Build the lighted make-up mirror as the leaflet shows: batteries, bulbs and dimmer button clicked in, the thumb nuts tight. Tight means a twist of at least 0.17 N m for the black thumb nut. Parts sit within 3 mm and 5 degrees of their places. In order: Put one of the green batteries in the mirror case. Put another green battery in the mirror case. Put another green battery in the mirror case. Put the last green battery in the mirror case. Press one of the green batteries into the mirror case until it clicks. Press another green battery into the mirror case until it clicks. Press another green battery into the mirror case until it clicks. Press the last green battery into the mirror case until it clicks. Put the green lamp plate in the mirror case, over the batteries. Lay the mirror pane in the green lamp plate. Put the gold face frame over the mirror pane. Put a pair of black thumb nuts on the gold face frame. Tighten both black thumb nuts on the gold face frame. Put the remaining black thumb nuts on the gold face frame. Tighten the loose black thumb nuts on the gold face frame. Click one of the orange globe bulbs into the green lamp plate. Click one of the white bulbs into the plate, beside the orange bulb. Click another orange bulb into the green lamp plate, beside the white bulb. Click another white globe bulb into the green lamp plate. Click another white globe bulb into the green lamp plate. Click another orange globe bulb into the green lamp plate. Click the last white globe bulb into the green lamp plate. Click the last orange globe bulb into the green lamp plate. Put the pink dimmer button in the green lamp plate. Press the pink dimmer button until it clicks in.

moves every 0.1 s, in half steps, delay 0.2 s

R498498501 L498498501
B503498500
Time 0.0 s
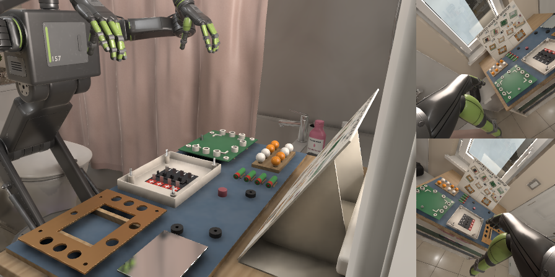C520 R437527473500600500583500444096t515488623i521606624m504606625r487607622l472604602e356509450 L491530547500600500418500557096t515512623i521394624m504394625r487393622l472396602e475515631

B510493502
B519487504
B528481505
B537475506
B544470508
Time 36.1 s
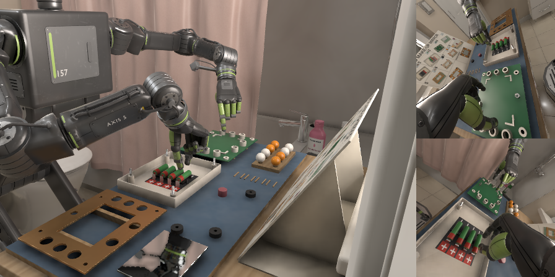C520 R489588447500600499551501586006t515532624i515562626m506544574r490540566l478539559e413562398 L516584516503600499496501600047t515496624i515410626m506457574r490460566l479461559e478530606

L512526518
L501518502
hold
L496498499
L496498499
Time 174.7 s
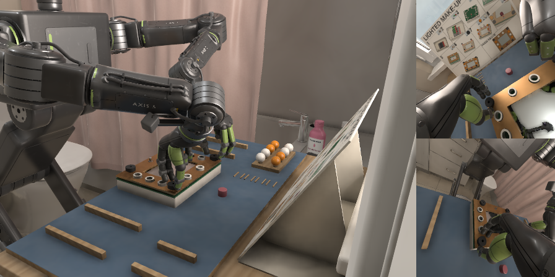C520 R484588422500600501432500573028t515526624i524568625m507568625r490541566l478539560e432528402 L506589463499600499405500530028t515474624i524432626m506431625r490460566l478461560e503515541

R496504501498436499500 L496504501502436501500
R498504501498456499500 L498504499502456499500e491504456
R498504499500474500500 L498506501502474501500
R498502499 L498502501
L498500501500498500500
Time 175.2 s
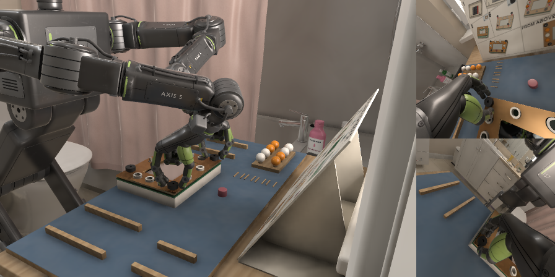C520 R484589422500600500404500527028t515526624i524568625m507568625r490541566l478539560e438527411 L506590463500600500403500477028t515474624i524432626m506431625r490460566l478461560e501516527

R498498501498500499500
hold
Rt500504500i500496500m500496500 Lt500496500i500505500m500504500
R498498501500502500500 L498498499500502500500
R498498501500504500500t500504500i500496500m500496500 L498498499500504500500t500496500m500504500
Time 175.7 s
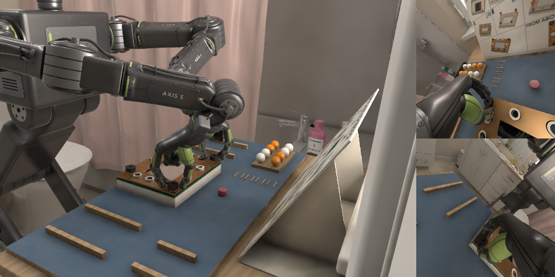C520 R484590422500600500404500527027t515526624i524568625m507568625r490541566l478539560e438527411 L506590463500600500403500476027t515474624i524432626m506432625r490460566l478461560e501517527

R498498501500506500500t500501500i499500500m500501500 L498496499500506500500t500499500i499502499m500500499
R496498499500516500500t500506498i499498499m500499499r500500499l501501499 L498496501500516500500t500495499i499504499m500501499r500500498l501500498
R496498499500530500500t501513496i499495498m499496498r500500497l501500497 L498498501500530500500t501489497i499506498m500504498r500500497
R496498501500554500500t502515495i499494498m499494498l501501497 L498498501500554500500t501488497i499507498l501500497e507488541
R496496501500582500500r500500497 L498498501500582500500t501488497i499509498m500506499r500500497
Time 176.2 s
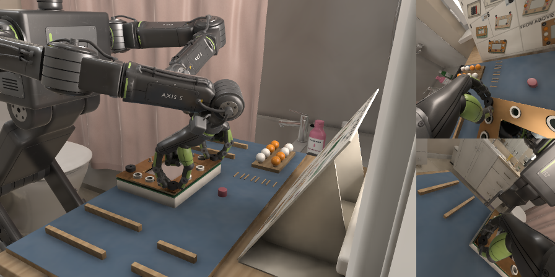C520 R485590422500600500407500536020t515530624i523564625m506565624r490541565l479539559e438528411 L506590463500600500401500485019t515470624i524435626m506435624r490460565l479461559e502516528

R496496501500600500500t502514496i499494499m500494498r500500497l501501498e448504434 L498496501498600499500r500500497l500500497e509484589
R496496501498606499500l500500498 L498498501498606499500t501491497i499508498m500503499
R496496501498606499500r500500497l500500498e424498423 L498498499500606500500i499507498r499500497l500500498e498486576
R496496501501600498500t502515496i499493498m500493498l500500498 L496498501500602500500l500499498
R498496501501590498500r500501497l500501498e425492442 L496498501498590499500t501488497i499508498m499504499r500499497l500499498e492462529
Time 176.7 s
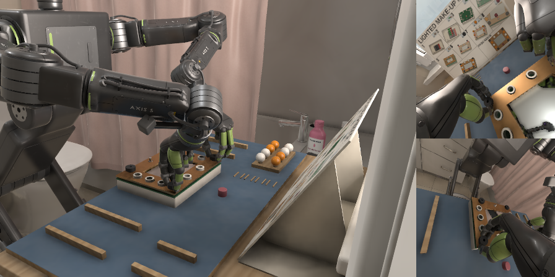C520 R484590422499600499462501593017t514531623i523563625m506564624r490541561l479540555e427529397 L506590463500600500422500563017t515469624i524436626m507437624r491460560l479461555e503513547

R498496501501570498500 L496498499498568501500t501486496i499510497m499506498l500499498
R498496501501552498500r500501498l500501498 L496498499499550502500r500499498l500499498
R498496501501544498500 L498498499500544500500t502485496i498511497m500507498r500499499
R498496501501542498500e471484484 L498496499499542498500t503486496i498510497m500506498l500499499e502512501
R498496501500544500500t503515495r500501499l500501499 L498496499501544498500t502487496i498509497r499499499
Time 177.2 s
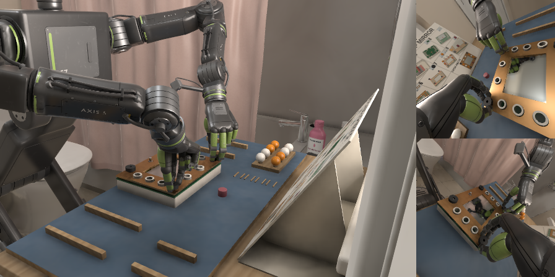C520 R484590422500600500529500596017t514531624i523562625m506564625r490542557l478541552e409527383 L506590463499600500478500598016t514468624i524437626m506437624r490459557l478459552e502504554

R498496501500548500500 L499498502500550500500t502489497i499507498m500503499r499499499
R498496501500552500500e478466490 L499498502500554500500t501491498i499506499m501501500e506544508
R498496501498556499500 L498498501500556500500t500492498i499505499r500499500e506560500
R498496501498554499500 L498498501500556500500t499494498
R499496502500552500500 L498498501500554500500t500495499i499504499m500500499r500500501l501500501
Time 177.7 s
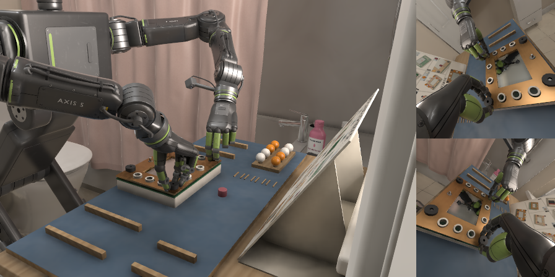C520 R484590422500600500572500570017t514531624i523563625m506564625r490542556l478542551e401518379 L506590463500600500528500596017t516470624i524437626m506438625r490457556l478458551e503516556

R498496501500552500500 L498498501500552500500t500497499r500501502l501501502
R498496501500550500500e506466508 L498498501500550500500t500497500i500504499m499500500r500501503
R497498503499552502500e502504501 L498498501500550500500t500496499l500501502
R498498501500560500500 L498498499501560498500t501493498i499505498m500502499
R498496501500570500500 L498498499501568498500t500494498m501502499e496508432
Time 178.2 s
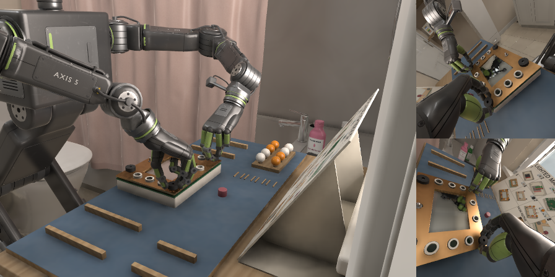C520 R484590422500600500594500534017t515531624i523563625m506564625r490542556l478542551e401509380 L506590463499600500566501575019t515470625i524437626m506437625r490458559l478459553e504524550

R498496501500576500500 L498496499501574498500t500496499i499504499m501501500
R499496502500590500500 L500498500501588498500t500492498i499505499m500502500
R499496502498602499500 L498498499500600500500t500487496i499509497m500505498r500500499l501500499e476504392
R498496501498608499500 L498498499500606500500t500486496r500499498l501499498
R498496499500604500500e574516547 L498496499501604498500t499488497m500504499
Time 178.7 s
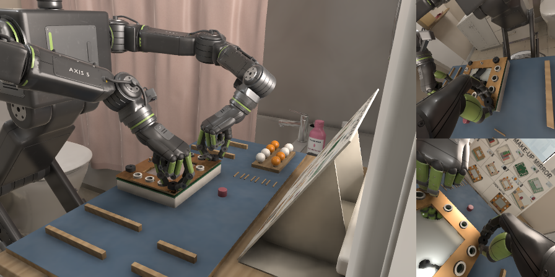C520 R484590422500600501593500464017t515532624i523563625m506564625r490542556l478542551e405515381 L506590462500600499599500514017t516470624i524437626m506438625r490458559l478459554e502527532

R498496499499590502500 L498496499501590498500i498507498m500503499r500499498l500499498
R498496501498574501500 L498496499501574498500
R496496501498554501500 L498496499501552498500t499490497
R496496501500534500500 L498496501501534496500t498493498i499507498m500502499
R496496501500516500500 Lt498494498i499506498
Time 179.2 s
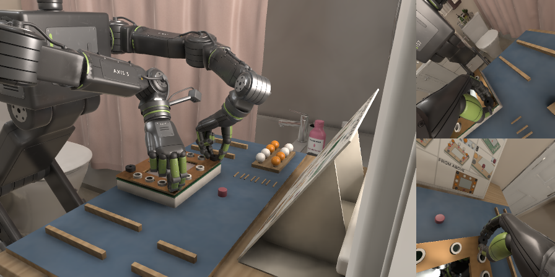C520 R484590423500600500537500407017t515531624i523563625m506564625r490542556l478542551e422520392 L506590462499600499578501437017t516469624i524436626m506438625r490457557l478458551e495527511

L498496499501504498500t498495499i499505499m500501500
Lr500500501l500501501
Lt499493498i499507498m500503499
R496496499500496500500t501510498i499494499m500495498 L498498501501498498500t499496499i499505499m500502499r499500500
R496494499500482500500t500503499i500498499m500498499e490488491 L498496501501484498500t500499500i500501500m500501500r500500499l500499499e500496500
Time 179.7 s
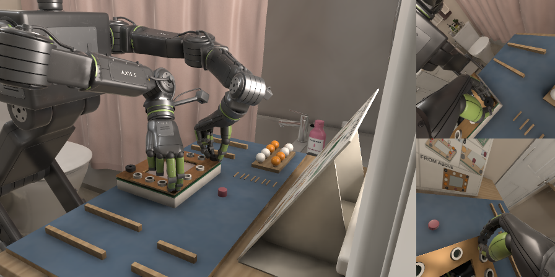C520 R484590423501600500526500404017t516531624i523563625m506564625r490542556l478542551e425521394 L506590462499600500571500429018t516469624i524436626m506437625r490457557l478459552e494527509

R496492499502462501500t500499500i500501500m500501500 L498494501498462499500t500502500i500498500m500499500
R498490499502430501500t500497500i500503500m500504500 L498490501498430499500t500503500i500496500m500496500
R499488502500402500500i500503500e433476450 L497490503500404500500t500504500i500496500m500496500e528506566
R498492501500390500500e421478447 L499494504500394500500i500496500m500497500r500500501l501500501e533500584
R498496501500390500500t499498500r500498503l500500502e420488453 L501496504500394500500t500502500i500498499r500502503l501502503
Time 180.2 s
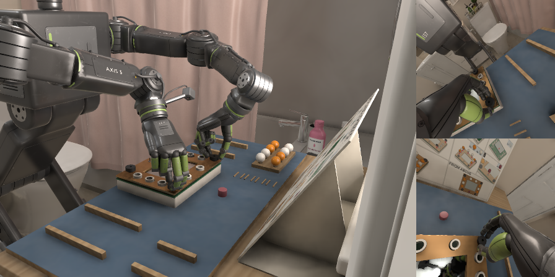C520 R484588422500600500568500427023t516528624i524566625m506567625r490542556l478542551e416517387 L506589462500600500595500470024t515472624i524432626m506434625r490457556l478458551e498527517

R498498501501398498500i500501500r500498506l501498505 L501496504498398501500i500500499m500499500r500502506l501503505
R498500501502404501500t499498500m500501500r500500505l501497505e451476480 L499498504498404501500r500500504l500501503e514496599
R499498502502418501500r500500503l501498505 L497498503498420501500r500500503l500500502
R500496500501436498500r500500502l500500503e488472499 L499498504498438499500i500501500r500500502l500500502
R498498499502446499500r500500502l500500502 L499498504498448499500
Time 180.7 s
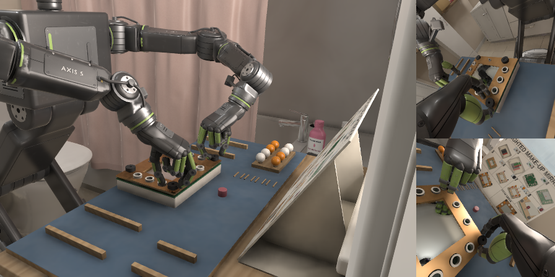C520 R483588422499600500600501502027t515526624i524568625m507568625r490541562l479540556e402513380 L506588462500600500586500551028t515474624i524431625m506432625r490459562l478460555e503526538

R500496500502450499500r500500502l500500502 L498498501500450500500r500500502e501484540
R500498500501450498500r500500502e504506501 L498498501500450500500r500500502l500500502
R498498499500448500500 L498498501498448499500
R498498501500444500500r500500502 L498498501498446499500r500500502
R498498501501444498500 L498498501500446500500r500501501l501500501e496464522
